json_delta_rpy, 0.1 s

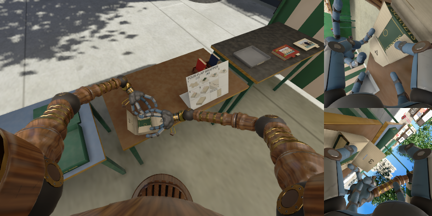R 509 139 130, -19 95 -23, -2 23 97, 160, tips 0 -89 179, 90 0 179, 0 90 179, -90 -1 179. L 632 163 88, -43 -66 -62, -37 75 -54, 131, tips 0 75 179, 76 0 179, 0 -75 179, -75 0 178. Base. Camera 106 6 948, 55 5 -84, 9 -100 0

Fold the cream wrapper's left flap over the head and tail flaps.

{"right": {"position": {"x": 5.5, "y": 0.6, "z": 0.1}, "rotation": {"roll": -0.3, "pitch": 3.5, "yaw": -0.4}, "grip": 0.85}, "left": {"position": {"x": 1.5, "y": 0.5, "z": 1.0}, "rotation": {"roll": -1.4, "pitch": 0.9, "yaw": -0.2}, "grip": 0.75}}
